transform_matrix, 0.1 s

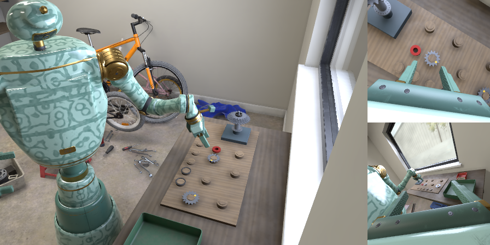R 401 -153 351, 7 99 -7, 98 -9 -19, 110. L 247 565 122, 17 41 -90, 89 -45 -4, 57. Base. Camera 1153 25 919, -75 35 -56, 43 90 0
right matrix: 0.197 0.978 0.074 0.401 0.054 -0.086 0.995 -0.153 0.979 -0.192 -0.070 0.351; gripper: 0.110
left matrix: 0.423 0.890 0.170 0.247 0.792 -0.455 0.407 0.565 0.439 -0.037 -0.898 0.122; gripper: 0.057
base: 0.000 0.000 0.000

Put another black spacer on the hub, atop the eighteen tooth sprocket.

right matrix: 0.197 0.978 0.074 0.401 0.053 -0.086 0.995 -0.153 0.979 -0.192 -0.069 0.352
left matrix: 0.409 0.884 0.227 0.269 0.737 -0.467 0.489 0.510 0.538 -0.033 -0.842 0.108
